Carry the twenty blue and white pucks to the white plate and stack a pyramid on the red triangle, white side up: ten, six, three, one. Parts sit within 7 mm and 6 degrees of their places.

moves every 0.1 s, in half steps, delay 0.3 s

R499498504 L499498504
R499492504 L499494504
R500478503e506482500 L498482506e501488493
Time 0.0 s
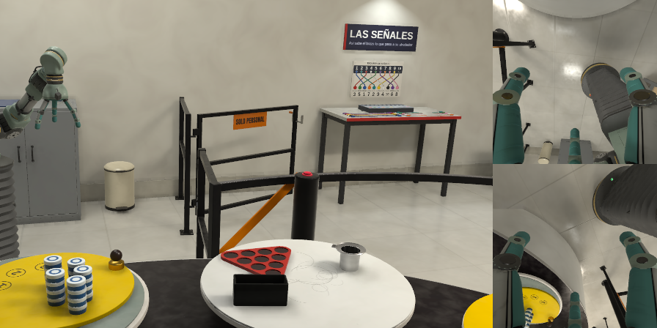C514 R228611692500600500559500581142t500418647i571541647m429541647e162576692 L327598758500600500441500419142t500582647i571459647m429459647e296566816

R500460503e506464500 L498464506e500470494
R499444504e506448500 L498444506e495454490
R499438504e506444502 L499440504e493454484
R499440504e506446502 L497442503e495454485
R500444503e506448500 L497448503e498456490
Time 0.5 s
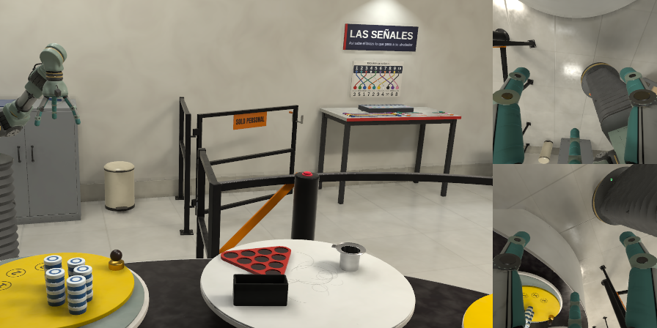C514 R228605692500600500559500581142t500418647i571541647m429541647e162571692 L327593758500600500441500419142t500582647i571459647m429459647e296561816

R500452503e505454497 L499454504e502456494
R500462503e502460494 L499464504e510458503
L498480506
L498492506
hold
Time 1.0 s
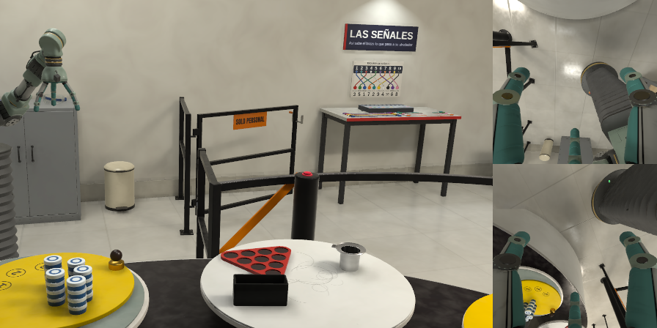C514 R228593692500600500559500581142t500418647i571541647m429541647e162559692 L327581757500600500441500419142t500582647i571459647m429459647e296549815

hold
hold
hold
hold
B502500501
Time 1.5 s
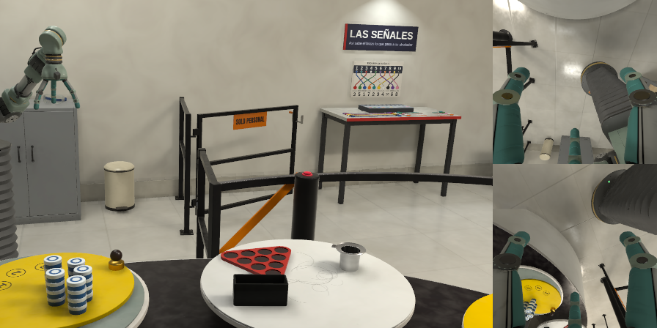C514 R228592692500600500559500581142t500418647i571541647m429541647e162558692 L327580757500600500441500419142t500582647i571459647m429459647e296547816

B505500502
B508500504
B512501505
B516501507
B520501508
R500496503 B523501510
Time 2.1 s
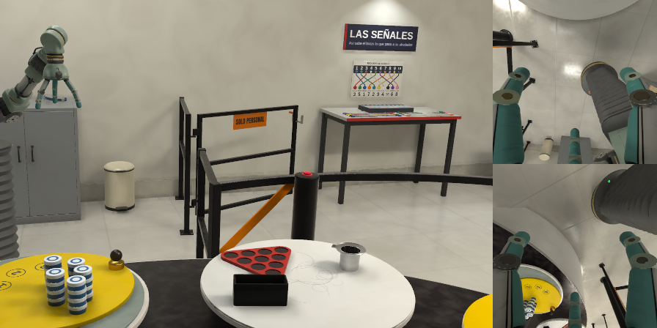C514 R231592691500600500558500582142t500418647i571541647m429541647e166558690 L329580757500600500442500418142t500582647i571459647m429459647e299548815

B526501512
B529501513
B532501514
B535502516
B538502517
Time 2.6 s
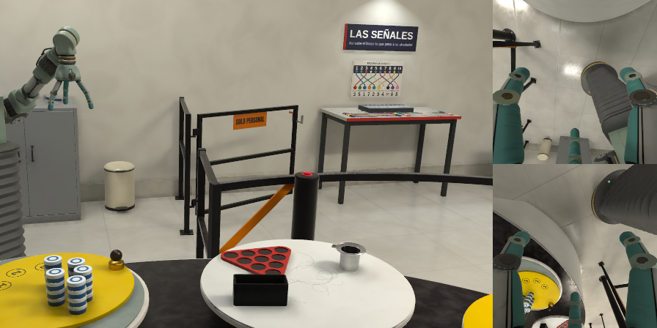C514 R247592685500600500555500584142t500418647i571541647m429541647e181558682 L343580755500600500445500416142t500582647i571459647m429459647e310547812

B541502518
B544502520
B546503521
B548503521
B550502522
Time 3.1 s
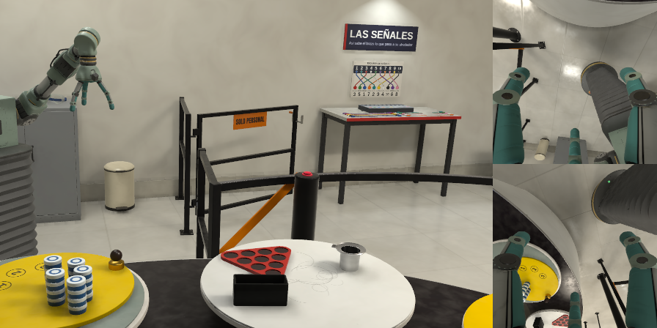C514 R273592678500600500549500587142t500418647i571541647m429541647e208558670 L364580754500600500451500413142t500582647i571459647m429459647e327547808

B552502523
B554503524
B555504525
B557503525
B558503525
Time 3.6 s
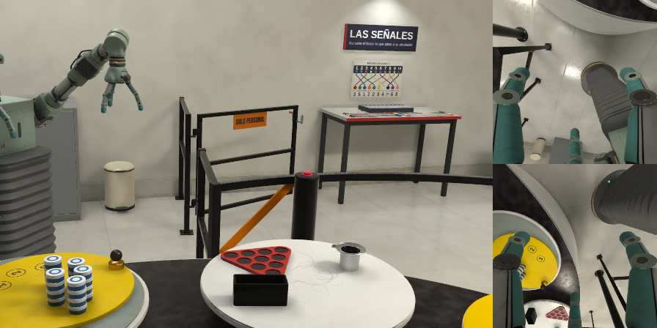C514 R307592670500600500542500591142t500418647i571541647m429541647e243558657 L391580753500600500458500409142t500582647i571459647m429459647e350547805

B558503526
B559504527
B559503527
B559503526
B559503526
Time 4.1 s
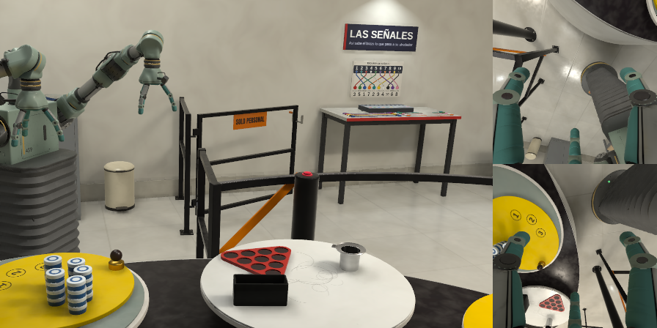C514 R347592665500600500533500594142t500418647i571541647m429541647e284558646 L423580756500600500467500406142t500582647i571459647m429459647e377547804

B560504526
B559504526
B558503526
B557503526
B556503525
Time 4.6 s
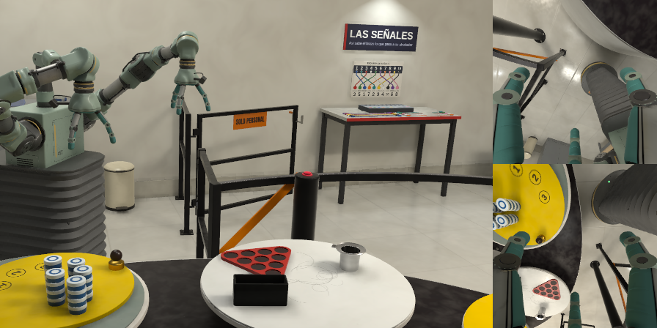C514 R388592664500600500524500597142t500418647i571541647m429541647e327558639 L455580762500600500476500403142t500582647i571459647m429459647e405547805

B554503524
B553503523
B551503523
B549503522
B547502521
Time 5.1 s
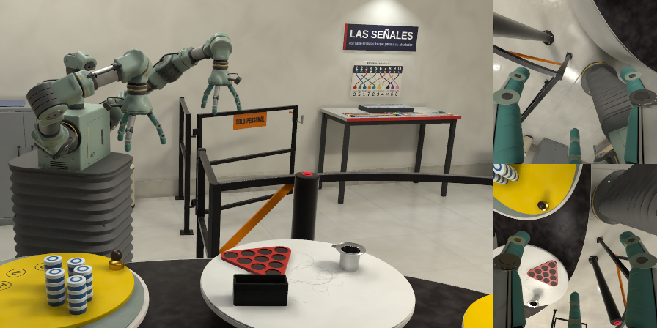C514 R426592667500600500515500599142t500418647i571541647m429541647e368558636 L484580770500600500485500401142t500582647i571459647m429459647e430547808

B545502520
B542502519
B539502517
B537502516
B534502515
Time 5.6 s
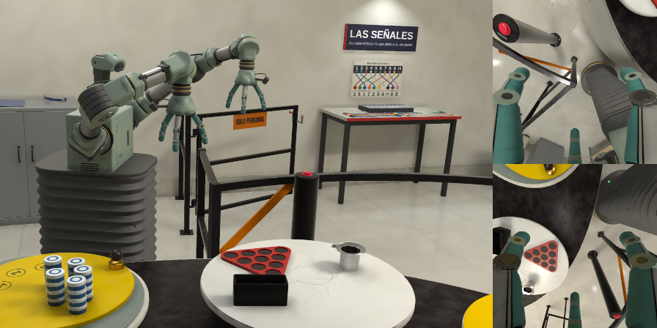C514 R458592671500600500507500600142t500418647i571541647m429541647e402558637 L508580779500600500493500400142t500582647i571459647m429459647e451547813

B531502514
B527501512
B524501511
B521501509
B518501508
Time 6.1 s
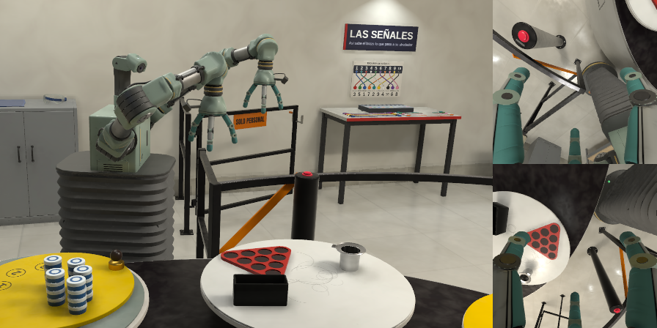C514 R481592677500600500502500600142t500418647i571541647m429541647e426558639 L524580787500600500498500400142t500582647i571459647m429459647e466547818

B514500506
L495500503 B510500505
B506500503
B503500501
hold
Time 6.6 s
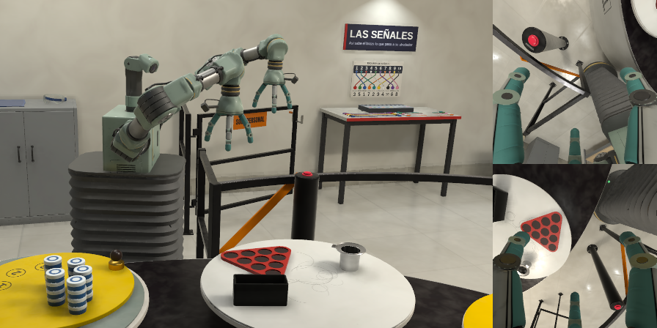C514 R492592679500600500499500600142t500418647i571541647m429541647e438558640 L533580791500600500501500400142t500582647i571459647m429459647e473547820

hold
hold
hold
hold
hold
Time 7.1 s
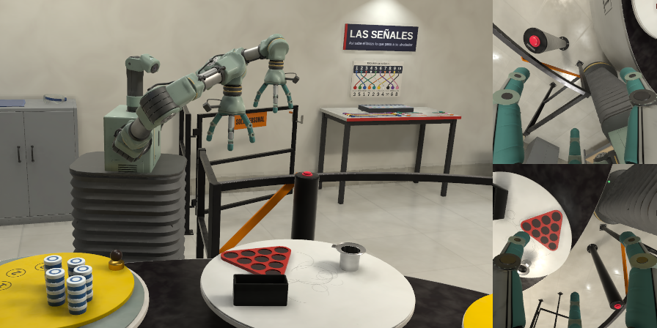C514 R492592679500600500499500600142t500418647i571541647m429541647e439558640 L533580791500600500501500400142t500582647i571459647m429459647e474547820

hold
hold
hold
R502500501
R508506499500498500500
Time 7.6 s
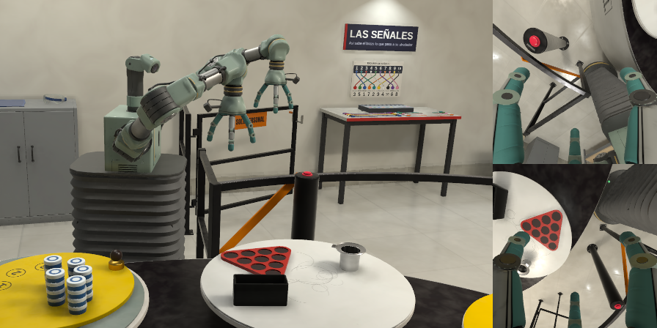C514 R492592679500600500499500600142t500418647i571541647m429541647e440558640 L533580791500600500501500400142t500582647i571459647m429459647e474547820

R517514496501496498500e520518498
R525522492501496498500e528530495
R533532489503496497500e532540493
R540540484503494497500e535546493
R544550480e536554492
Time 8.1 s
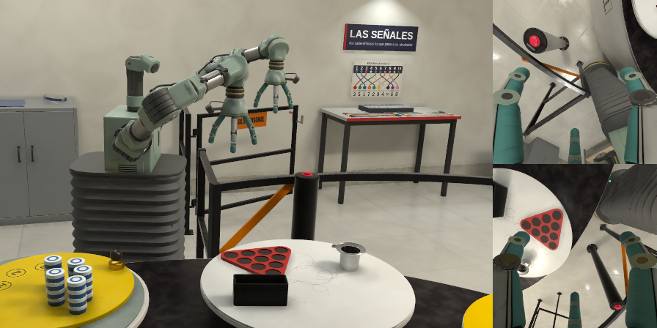C514 R495595679500600501497499600142t500418647i571541647m429541647e442561639 L533580791500600500501500400142t500582647i571459647m429459647e474547820

R545556475503496497500e535560490
R543564468e533568489
R543568463503498497500e529572488
R541572456e522574487
R535576451e520574489
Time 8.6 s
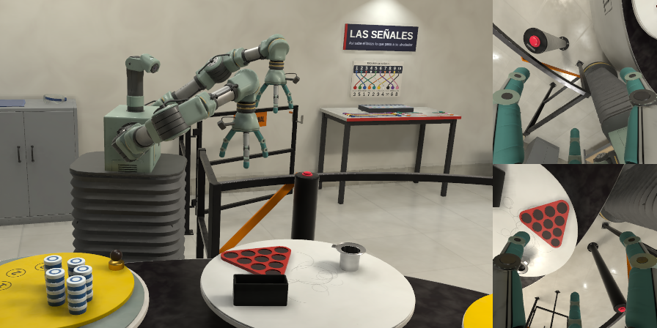C514 R506607673502600503494497600142t500418647i571541647m429541647e449573637 L533580791500600500501500400142t500582647i571459647m429459647e474547820

R527578447500502500500e515574489
R520576446497504500500e509570489
R514572446497506500500e505560491
R507564448496506502500e499554492
R502558452496506502500e498546493
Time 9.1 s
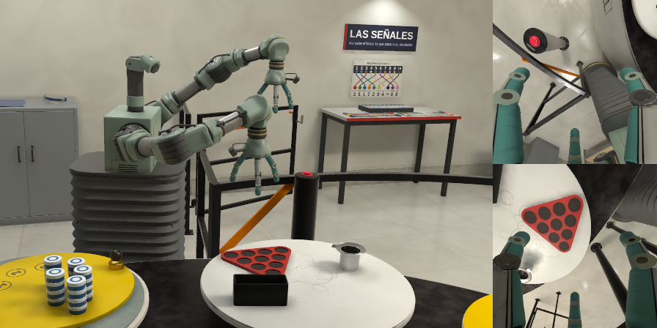C514 R514625661502600504494496600142t500418647i571541647m429541647e452590634 L533580791500600500501500400142t500582647i571459647m429459647e474547820

R497548458496504502500e495540493
R496538465496504502500e494534495
R495526475e497524497
R496514486e504514501
hold
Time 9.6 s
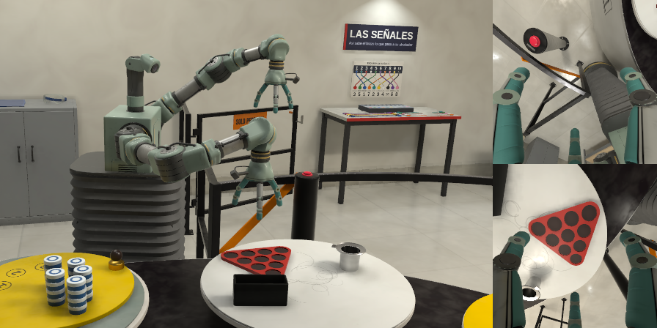C514 R515639650500600501498499600142t500418647i571541647m429541647e450601631 L533580791500600500501500400142t500582647i571459647m429459647e474547820

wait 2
R497498503
hold
R491498498498500499500t500508500i493496500m507496500
R480496493t500512500i490494500m510494500e485494493
R459496483498502499500t500511500i490494500m510494500e462494480
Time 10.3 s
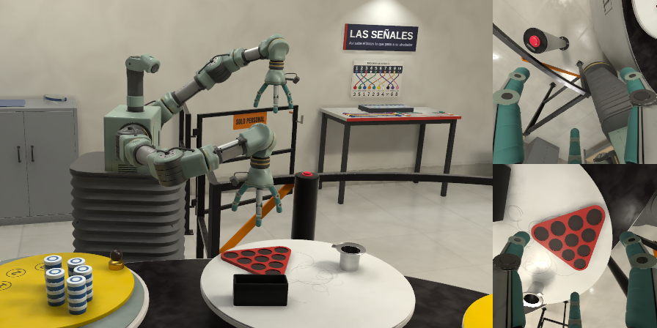C514 R515641648500600500499500600142t500418647i571541647m429541647e450602631 L533580791500600500501500400142t500582647i571459647m429459647e474547820

R433496471498504499500t500508499i491495499m509495499
R410498457500506500500t500506500i491495500m509495500
R395500450t500505500i491495500m510495500
R390500447500506500500t500506500i490494500m510494500
R388498449500506500500t500507500i490494500m510494500
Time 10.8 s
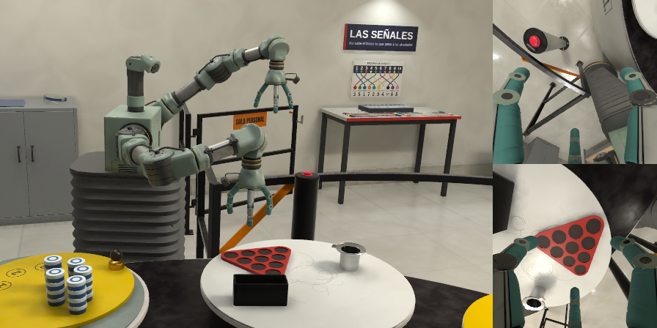C514 R504641642501600499501501600115t500433647i556532647m444532647e438602625 L533580791500600500501500400142t500582647i571459647m429459647e474547820

R388498449500508500500t500508500i490494500m510494500
R387498448502506501500t500508500i490494500m510494500
R387500448502508501500t500508500i490494500m510494500
R388498446499508502500t500508500i490494500m510494500
R388498446499508502500t500509500i495497500m505497500
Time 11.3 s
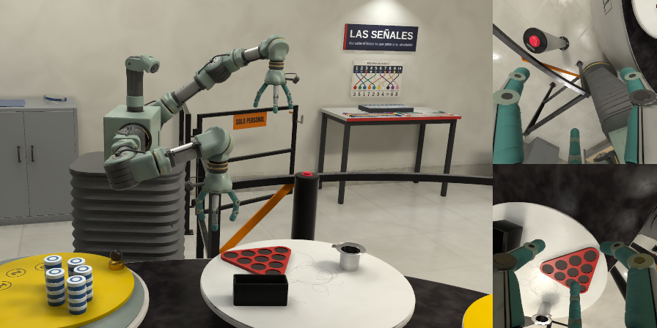C514 R479642630501600499506500600085t500444647i542524647m459524647e412603619 L533580791500600500501500400142t500582647i571459647m429459647e474547820

R388500446499508502500t500511500i495497500m505497500
R387500448500508500500t500512500i496498500m504498500
R388500446500508500500t500501500i498499500m502499500e400500522
R387500448500508500500t500509498i486492496m514492496e406500527
R388502446500508500500t500504500i499499500m501499500e410498531
